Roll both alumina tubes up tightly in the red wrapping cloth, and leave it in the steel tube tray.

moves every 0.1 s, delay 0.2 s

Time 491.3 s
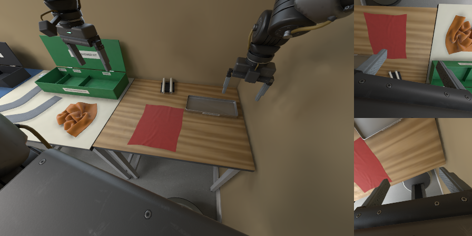C551 R559582346500600500593500464110e572487282 L424562363500600500406500535110e393484307

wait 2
L497501500500501499500
L493502500501502498500
L488505501502504498500
L484507500503505497500e483506490
L480510500504507495500e478509487
L478513500504508494500e473513485
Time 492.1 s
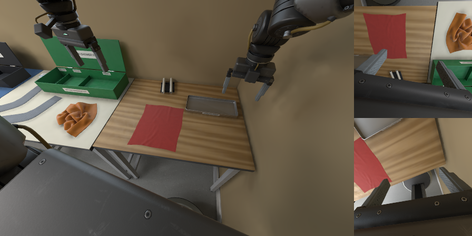C551 R559582346500600500593500464110e572487282 L419564363504600503409502541110e388487305

L476518500505510493500e470519485
L477523499506512492500e467523484
L480528499508514491500e465528483
L484533498509516491500e463534483
L491538498510518490500e464541485
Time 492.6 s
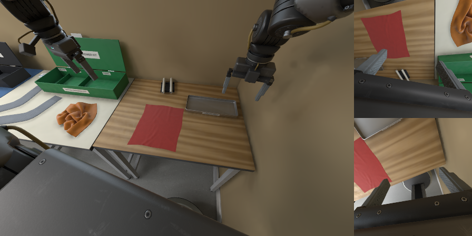C551 R559582346500600500593500464110e572487282 L408575363519598511420509559110e372497297

L500543498511520488500e466547488
L511546499513521488500e469553491
L523547500515523487500
L537547500516524486500
L549544499517524486500e486563507
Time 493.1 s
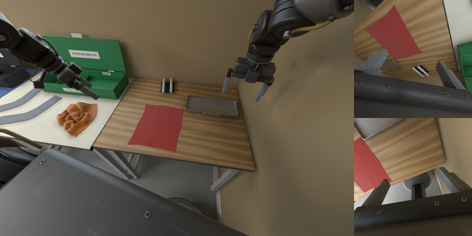C551 R559582346500600500593500464110e573487282 L412598362545587519450507586110e356521292

L559540498516523486500e494566515
L568537497513521486500e502567524
L571533495509519488500e510562530
L573530492504517489500e519557536
L573526490499515492500e527547541
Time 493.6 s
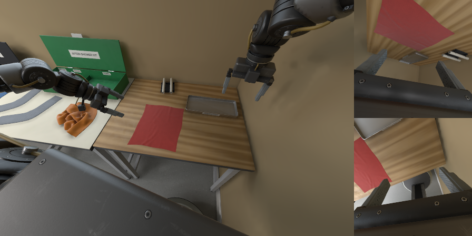C551 R559582346500600500593500464110e573487282 L444617361571569515485494599110e354554301

L572523487496515495500e536538548
L569520484494516499500e543527551
L566516482494517502500e549519552
L562513481496518506500e555510552
L555510481498518509500e556498548
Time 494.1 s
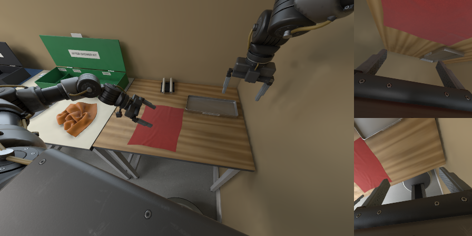C551 R559582346500600500593500464110e572486282 L479627353574566488513502599110e373572325

L547507483501517511500e558487545
L538505485503517513500e558479540
L530504489505516514500e558472535
L523503494507515515500e558466530
L516501499509514516500e555463523
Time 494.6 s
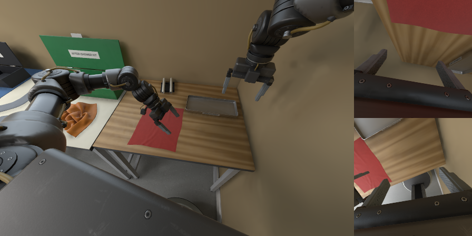C551 R559582346500600500593500464110e572487282 L499631346553580472541505591110e402565346

L509499504510512517500e552461517
L504497508511510517500e548459512
L500494512512508516500e545461506
L497492514512507515500e540462502
L495491516511506514500e536465499
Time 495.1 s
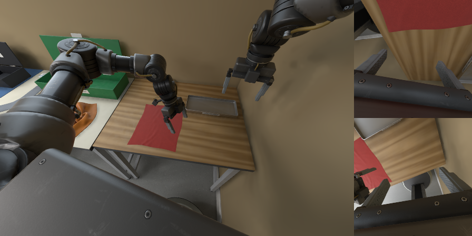C551 R559582346500600500593500464110e572487282 L503630349525594479556503583110e427546354

L494490516510505512500e530469497
L495489516510503510500e525473496
L495490513508502509500e520478496
L496491511507502507500e517482496
L497494508505501505500e511488497
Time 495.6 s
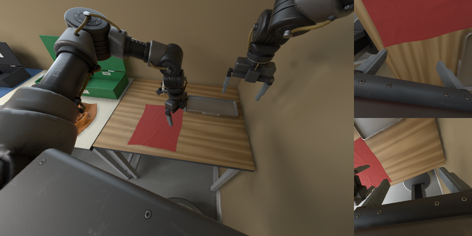C551 R559582346500600500593500464110e572487282 L500625357504600496561501579110e441531353

L498496505503501503500e507493498
Le503497499
hold
hold
L500500500 B500500502
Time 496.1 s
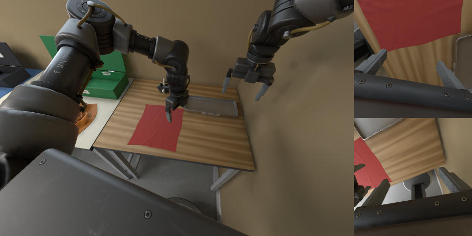C551 R559582346500600500593500464110e572487282 L499624359500600500563500578110e444528352

B500500507
B500500516
B500500526
L498500500 B500500535
B500500544
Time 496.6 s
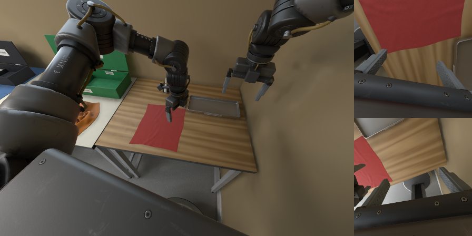C551 R559582346500600500593500464110e573487281 L499624359500600500563500578110e446528352

R498500500 L498500500 B500500551
B500500559
L499499500500499500500 B500500564
R499499500 L499499500 B500500571
B500500576
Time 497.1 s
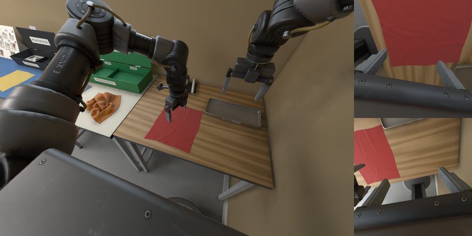C551 R559582346500600500593500464110e572487282 L499624359500600500562500578110e444528352

B500500579
R499500500 L499500499 B500500583
B500500584
B500500587
B500500586
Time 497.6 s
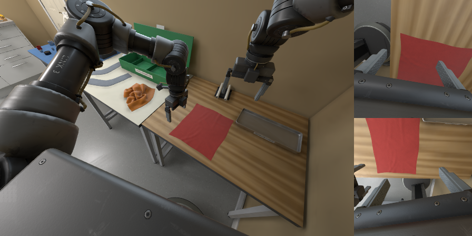C551 R559582346500600500593500464110e574487280 L499624359500600500562500579110e448528353

B500500586
B500500583
R500499499 B500500580
B500500575
B500500571
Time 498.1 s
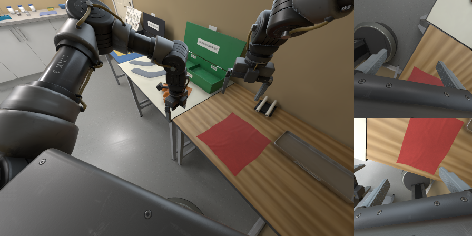C551 R559582346500600500593500464110e572487282 L499624359500600500562500579110e444528352

B500500565
R501500499 B500500558
B500500550
R502500499 L502499500 B500500543
B500500535
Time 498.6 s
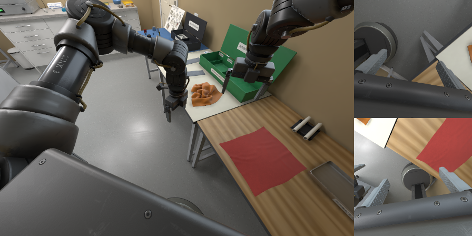C551 R559582346500600500593500464110e573487281 L499624359500600500562500579110e446528352

B500500526
L501500499 B500500516
R502500499 L502500499 B500500507
B505500502
B516500500
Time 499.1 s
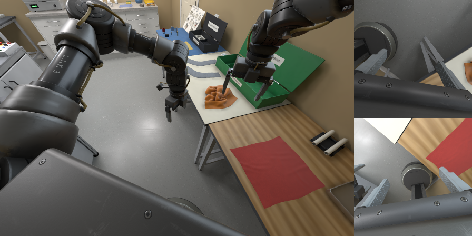C551 R559582346500600500593500464110e573487282 L499624359500600500562500579110e445528352

L501501501500501500500 B529500500
B540500499
B550500499
B557500500
B564500500
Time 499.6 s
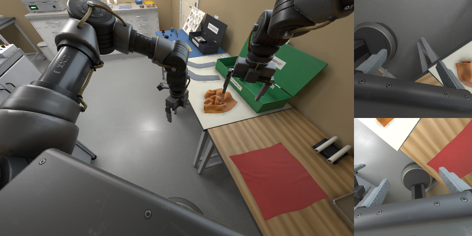C551 R560582346500600500593500464110e572487279 L500624359500600500563500578110e444528349

B565500500
B565500501
B563500501
B558500501
L499499499 B551500500
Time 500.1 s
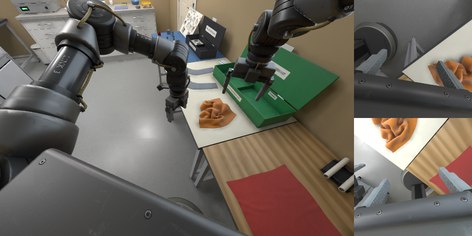C551 R559582346500600500593500464110e572487282 L499624359500600500563500578110e444528351

B542500500
B530500500
B518500500
B506500499
B500500494
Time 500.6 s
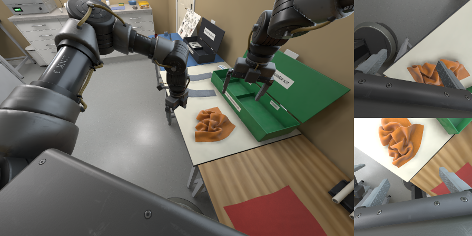C551 R559582345500600500593500464110e572487281 L499624358500600499563501578110e444528351

B499500486
L501499499 B500500477
R503501501 B500500468
L503501501 B500500460
B500500452
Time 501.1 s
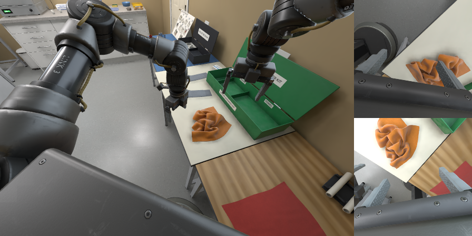C551 R560582346500600500593500464110e573487282 L499624359500600500563500578110e445528352

B500500446
B500500439
R501500500 L501500500 B500500432
B500500427
B500500423
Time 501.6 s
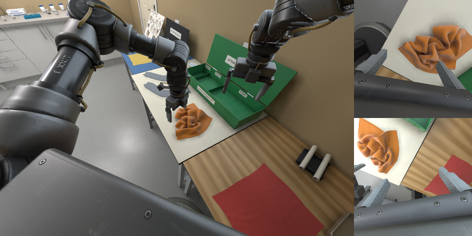C551 R560582345500600500593500464110e571487284 L500624359500600500563500578110e442528350

R501500498 B500500419
B500500417
L500499499 B500500414
B500500414
B500500413
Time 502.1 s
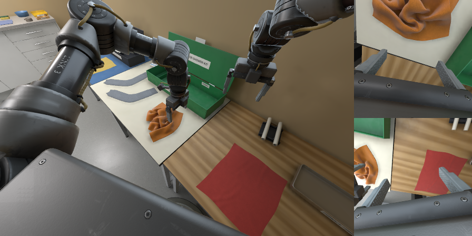C551 R560582345500600500593500464110e573486282 L500624359500600500563500578110e445528352

B500500415
B500500416
B500500417
B500500421
B500500425
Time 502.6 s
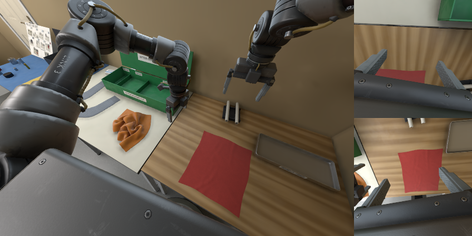C551 R560582345500600500593500464110e573486282 L500624359500600500563500578110e445528352

B500500431
R499499500 B500500436
B500500443
B500500449
R499500500 L499500500 B500500456
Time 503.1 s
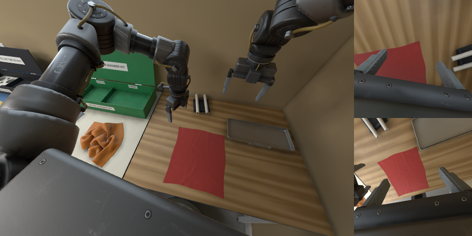C551 R560582345500600500593500464110e573486282 L500624359500600500563500578110e445528352

B500500464
R499500500 L499500500 B500500473
L498500500 B500500481
B500500489
R498500501 L498499500
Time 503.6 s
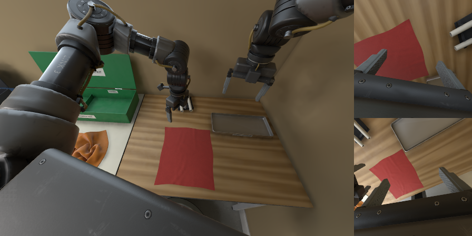C551 R560582345500600500593500464110e572487282 L499624359500600500563500578110e444528352

hold
R499500500
hold
hold
R501510501500506500460 L501502510502505500460
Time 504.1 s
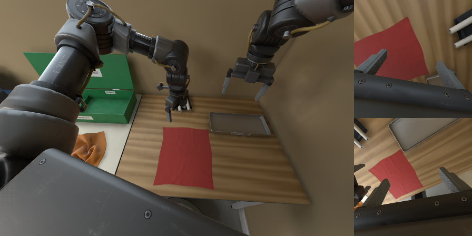C551 R559582346500600500593500464110e572487282 L499623359500600500563500578110e444528352

R502520503500512500460 L502504522504510501460
R502528505500517500460 L502506532506515501460
R503531506500518500460e511521516 L503507536507517502460
R503532506500519500460e514525517 L503508537507518502460
R502531505500518500460e513526516 L504507536507518503469
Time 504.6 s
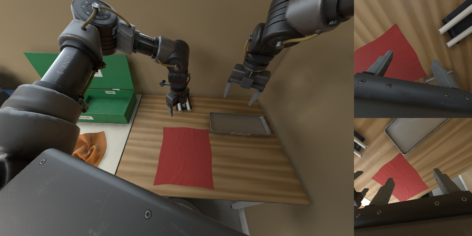C551 R560593347500600500583500444070e575493287 L500626372499600508578496563064e447529352

R503531505500519500460e514528516 L503507537508518503500
R502531505500519500500e514528515 L504507537508518503500
R502531505501519500500e515531515 L503508537508517504500e513511501
R502531505500519500500e512531514 L503510537507517505500e512517501
R503530505500518500500e510531512 L503513535507517505500e510522502
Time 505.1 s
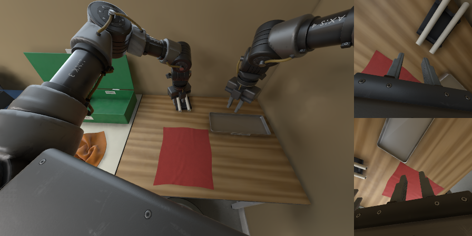C551 R561608350500600500562500421027e582508295 L502630389498598519592495538040e455532352

R503531506500518500500e509533512 L502517533507517505500e511523502
R503531505501518500500e508532511 L501523528506514504500e510525501
R502531505500519500500e507533510 L500528523505510503500e508529501
R502531505500519500500e506535509 L500528515e506528502
R502530505500518500500 L499522509
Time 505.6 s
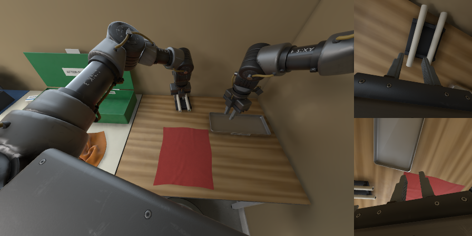C551 R563625353500600500530500405027e586524301 L503641405496595530599500512040e460544352

R502527504501516499500 L500512504
R502521503501513499500
R501512501500507500500
L500500499500501500500
hold
